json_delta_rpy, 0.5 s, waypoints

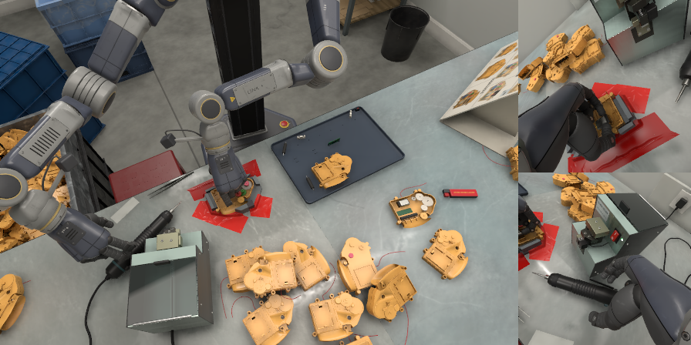R 562 -435 83, -23 20 -95, 85 51 -10, 60, tips 15 10 124, 23 84 125, 6 85 125, -10 40 66, -21 39 60. L 496 -190 17, -5 -7 -100, -99 -12 6, 6, tips 18 -32 107, 18 -60 109, 6 -45 62, -10 -43 56, -22 -41 51. Base. Camera 883 -177 738, -50 11 -86, 28 96 -4

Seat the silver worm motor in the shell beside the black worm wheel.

{"right": {"position": {"x": 0.2, "y": 0.2, "z": -0.5}, "thumb": {"thumb_x": 0.2, "thumb_y": 0.2, "thumb_z": 0.0}, "index": {"index_x": 0.5, "index_y": 0.8, "index_z": -0.3}, "middle": {"middle_x": 0.0, "middle_y": 0.2, "middle_z": 0.0}, "ring": {"ring_x": 0.0, "ring_y": 0.0, "ring_z": 0.1}, "little": {"little_x": 0.5, "little_y": 0.3, "little_z": -0.2}}, "left": {"position": {"x": -0.1, "y": -0.3, "z": -0.1}, "grip": 0.10, "thumb": {"thumb_x": 0.1, "thumb_y": 3.5, "thumb_z": -0.1}, "index": {"index_x": -0.2, "index_y": -3.2, "index_z": -0.3}, "middle": {"middle_x": 0.0, "middle_y": 0.0, "middle_z": -0.1}, "ring": {"ring_x": -0.1, "ring_y": -0.2, "ring_z": -0.3}, "little": {"little_x": 0.4, "little_y": 0.0, "little_z": 0.0}}, "base": {"forward": -0.1, "left": 0.0, "turn_left": 0.0}}
